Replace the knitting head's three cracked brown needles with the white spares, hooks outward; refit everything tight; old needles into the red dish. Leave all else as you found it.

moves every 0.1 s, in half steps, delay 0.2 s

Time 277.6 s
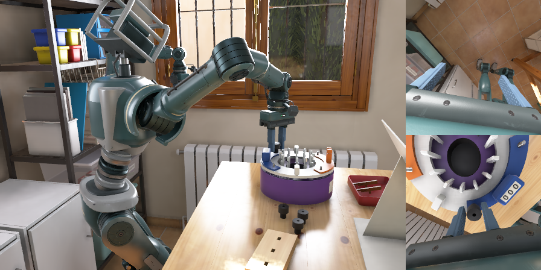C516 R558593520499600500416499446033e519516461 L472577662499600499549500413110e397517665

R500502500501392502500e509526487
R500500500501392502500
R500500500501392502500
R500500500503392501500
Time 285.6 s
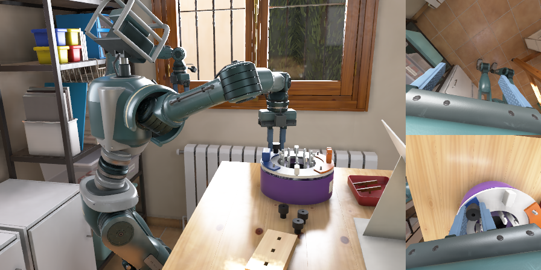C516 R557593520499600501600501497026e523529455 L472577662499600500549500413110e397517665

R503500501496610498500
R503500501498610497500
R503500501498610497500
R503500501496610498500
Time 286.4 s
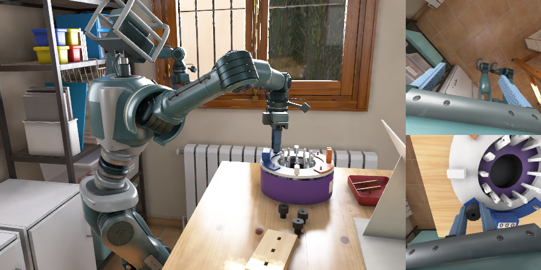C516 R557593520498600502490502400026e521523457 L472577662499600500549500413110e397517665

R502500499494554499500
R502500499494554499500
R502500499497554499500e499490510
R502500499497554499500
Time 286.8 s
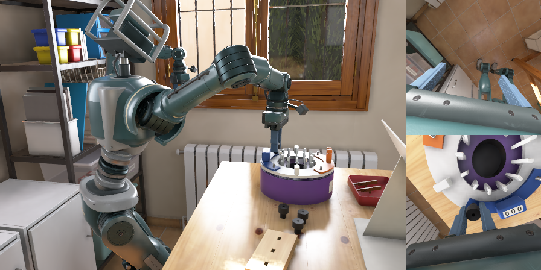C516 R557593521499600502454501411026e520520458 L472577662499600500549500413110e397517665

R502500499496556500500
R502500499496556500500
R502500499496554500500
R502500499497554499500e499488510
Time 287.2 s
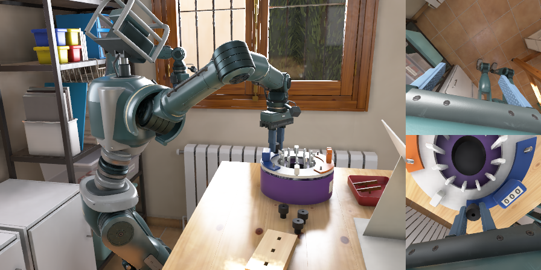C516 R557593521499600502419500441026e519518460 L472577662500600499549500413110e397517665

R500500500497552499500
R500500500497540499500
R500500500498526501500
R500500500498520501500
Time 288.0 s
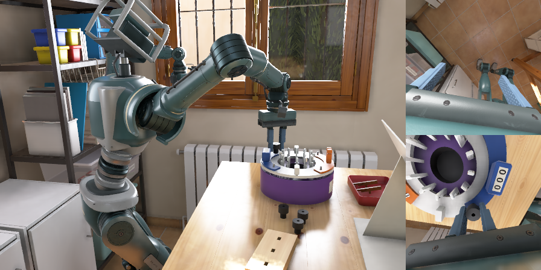C516 R557593520499600501402500480026e518514462 L472577662499600499549500413110e397516665

hold
R500500500500516500500
R500500500500532500500
R500500500500540500500
R500500500500540500500
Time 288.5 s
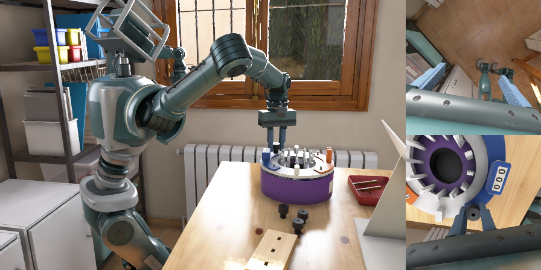C516 R557593520499600501401500487026e518514462 L472577662499600499549500413110e397516665

R500500500500526500500
hold
hold
R500500500498502501513
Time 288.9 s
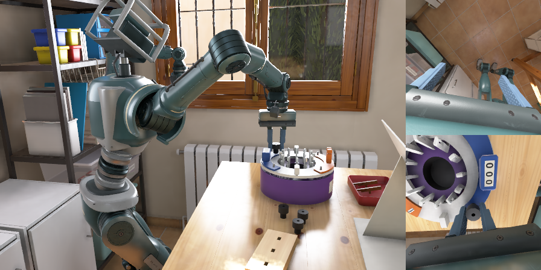C516 R558593521500600502400500508026e517512463 L472577662499600499549500413110e397516665

hold
hold
hold
R500498500
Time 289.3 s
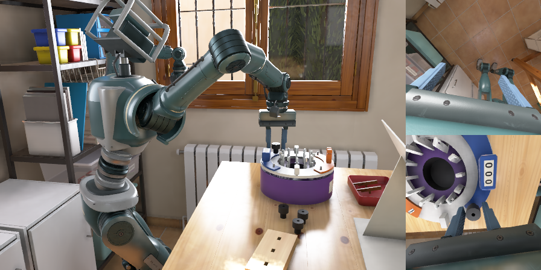C516 R558593521500600501400500508039e517512463 L472577662499600499549500413110e397516665

R500482500
R499462498500498500500
R499450487500484500500e483502477
R498450471500464500500
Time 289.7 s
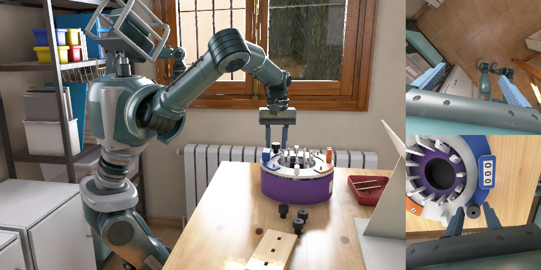C516 R558590520499600501400499508039e516511463 L472577662499600499549500413110e397516665

R496466441500440500500
R492486413500418500504
R491502399501408502500
R491510397498408501500e472608414
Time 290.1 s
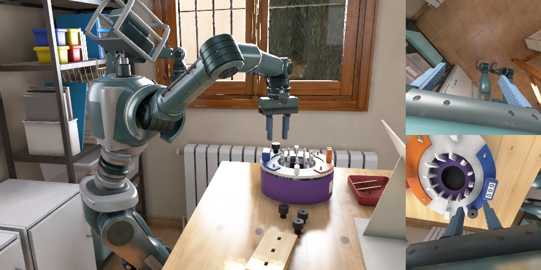C516 R557582514500600501402500482039e512514455 L472577663499600499549500413110e397517665

R491514415498424501500
R493516436498444501500e480576461
R494516445497452502500e468522475
R492516443498450501500e454474484
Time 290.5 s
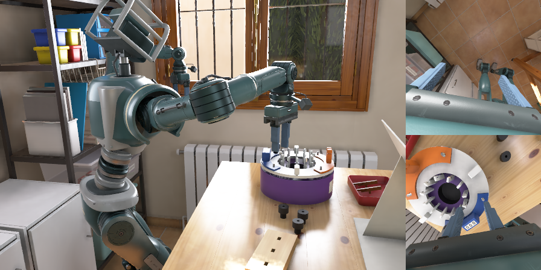C516 R555584492500600502437501422043e505536437 L472577662500600499549500413110e397516665

R491524430498438501500e440458484
R490534417498424501500e435464484
R490548414500414500500
R490560414500412500500
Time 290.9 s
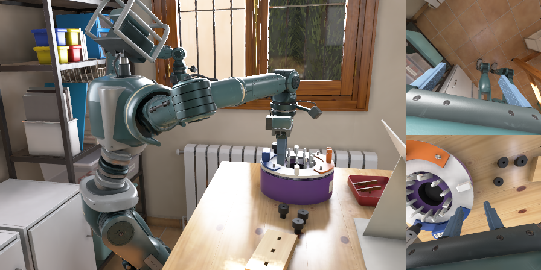C516 R553589478500600500476500403043e496535432 L472577662500600499549500413110e397516665

R491566430499424503500
R494564454498444501500
R498550475500468500500
R499534491500488500500
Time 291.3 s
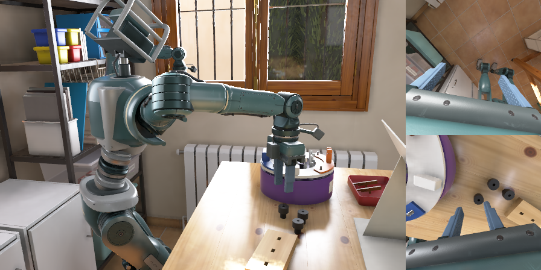C516 R551602461500600500535500406043e485532430 L472577662500600499549500413110e397517665

R501520497
hold
R500500500
hold
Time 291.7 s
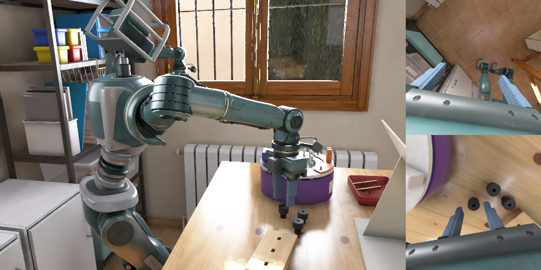C516 R551609459500600500544500410043e485533429 L472577662499600499549500413110e397517665

R500500500500500500493
R500504500500496500500
R500512500500490500500
R500524500500492500500
R502534499
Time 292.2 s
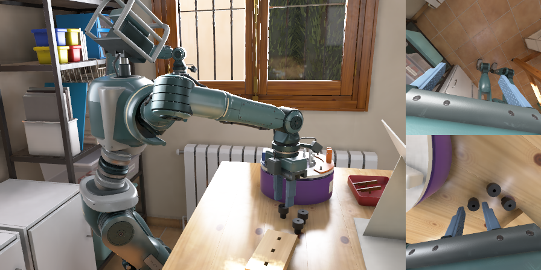C516 R551609459500600500545500411036e485533429 L472577662499600499549500413110e397517665

R502532499
R500520500500500500485
R500510500
hold
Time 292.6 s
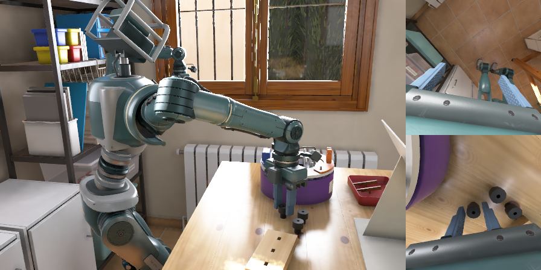C516 R552616459500600500548500412036e487534429 L472577662499600499549500413110e397517665

hold
hold
R500488500500490500493
R499470503500478500500
R498456508500452500504
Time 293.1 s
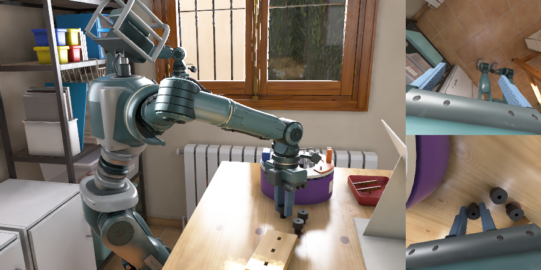C516 R551616459500600500548500412026e488534429 L472577662499600499549500413110e397517665

R498454515501422502500
R499456522502406503500
R499460524501404502500
R498462527501404502500e504516495
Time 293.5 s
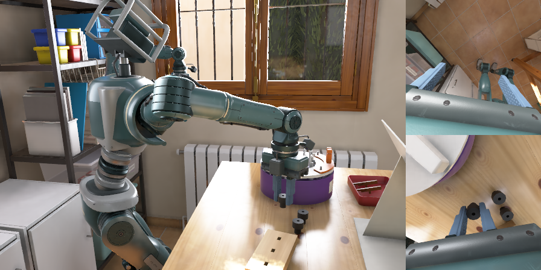C516 R551608461501600500576499435025e485533429 L472577662499600499549500413110e397517665

R497464528501402502500e510520496
R499466529501402502500
R499468532501402502500
R499470532499402503500
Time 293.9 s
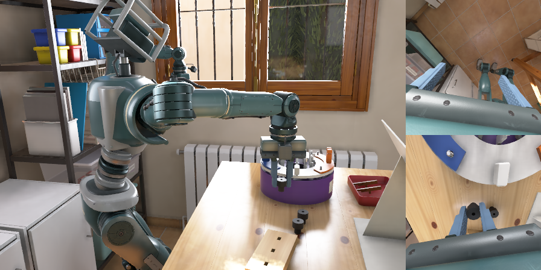C516 R551599467500600500600500504025e486536428 L472577662499600500549500413110e397516665

R498470530499402503500
R498472530501402502500
R497474533501402502500
R497474533501404502500
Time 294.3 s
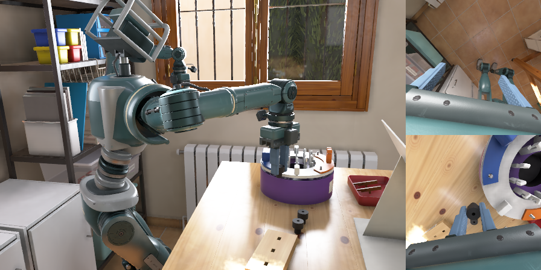C516 R550592473500600500570500571025e490540429 L472577662499600499549500413110e397516665

R498476534501404502500
R498478534499402503500e540540510
R499482532499402503500
R499490532501414502500
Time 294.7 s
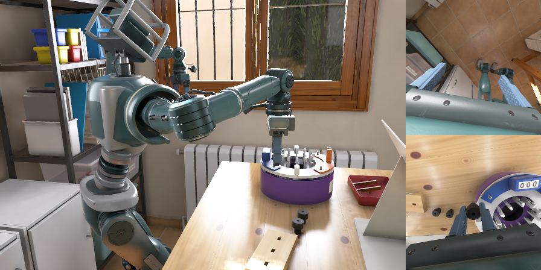C516 R550586481500600500504500600025e496545430 L472577662499600499549500413110e397516665

R498500530501430502500
R498504520500458500500
R500504507500484500500
hold
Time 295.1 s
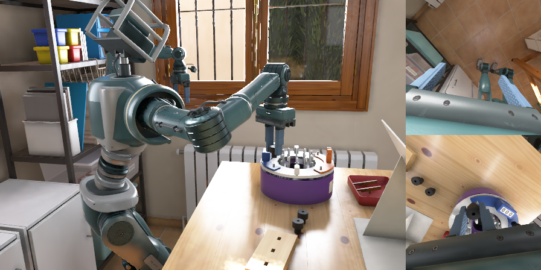C516 R549584488500600500442500582025e503552432 L472577662499600499549500413110e397516665

hold
hold
R501504502
R502506506500498500500
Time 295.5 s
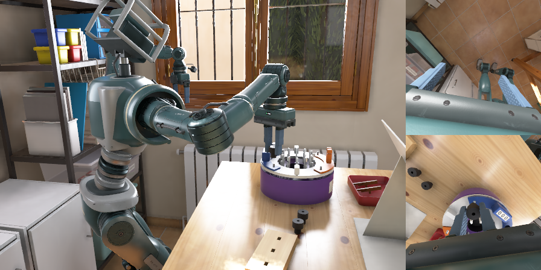C516 R549584489500600500436500577025e504552433 L472577662499600500549500413110e397516665

R503508508
R502508503
R500510500
R500510500
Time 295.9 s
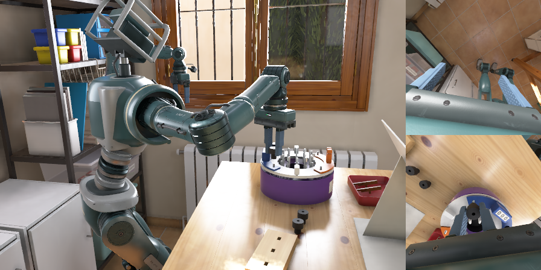C516 R550586490500600500436500577025e505553433 L472577662499600499549500413110e397516665

R500510500
R500510500
R500510500
R500510500
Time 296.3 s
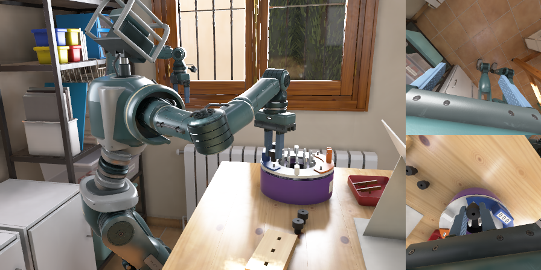C516 R550588490500600500436500577025e504552433 L472577662499600499549500413110e397516665

R500510500
R500510500
R500510500
R500510500
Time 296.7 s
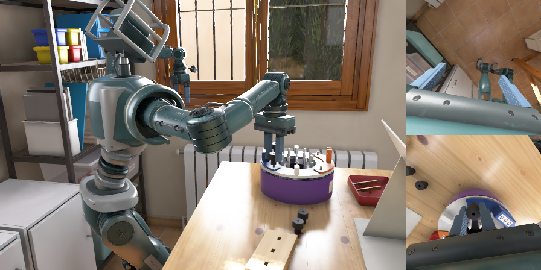C516 R550590490500600500436500577025e503552432 L472577662499600499549500413110e397516665

R498510501
R498514501
R498516501
R500500500
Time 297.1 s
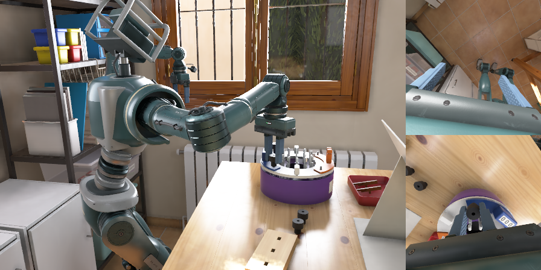C516 R550591490500600500436500577025e503551432 L472577663500600499549500413110e397516665

hold
hold
hold
hold
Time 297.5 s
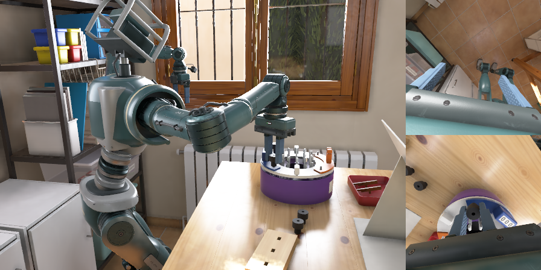C516 R550591490500600500436500577025e503551432 L472577662499600499549500413110e397517665

hold
R498500501500546500500
R498500501499592498500
R498500501499606498500
R498500501499608498500
